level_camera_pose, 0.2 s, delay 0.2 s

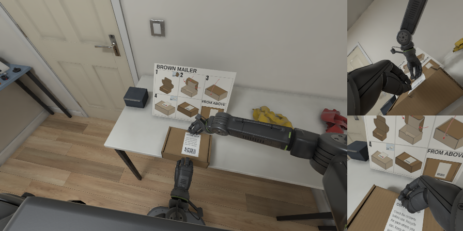R 81 588 362, -62 77 -14, 23 34 91, 0, tips 11 39 100, 20 40 103, 2 41 105, -10 40 99, -21 42 91. L 62 580 201, 16 62 77, -17 78 -60, 0, tips 13 -33 105, 18 -45 106, 4 -46 105, -11 -43 103, -23 -45 92. Base. Head 8 52. Camera 682, 0 79 61, 100 0 0
R520647340438577486523534591000t500500500i500500500m500500500r500500500l500500500 L516645300516562577483578440000t500500500i500500500m500500500r500500500l500500500 B500500500 E500500

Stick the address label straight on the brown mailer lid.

Rt496498500i499500500m500501500r499505503l498501500 L517658302526557578486582444000t501490497i500507498m500504500r500501500l500501500
